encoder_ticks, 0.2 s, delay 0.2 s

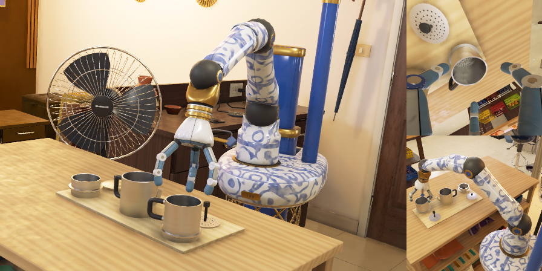R joints -7 39 -11 74 12 49 -19, 696 6 129, 34 3 -94, 92 19 34, 107, tips 0 -59 146, 54 31 146, -54 31 147. Torso joints 504. Base. Camera 1831 441 512, -92 -33 -22, -35 93 10
1970,2490,1917,2890,2189,2600,1837,107,0,-59,146,54,31,146,-54,31,147,504,0,0,2048

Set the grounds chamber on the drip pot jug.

1977,2520,1929,2928,2197,2532,1825,96,0,-58,146,46,27,146,-47,27,147,504,0,0,2048
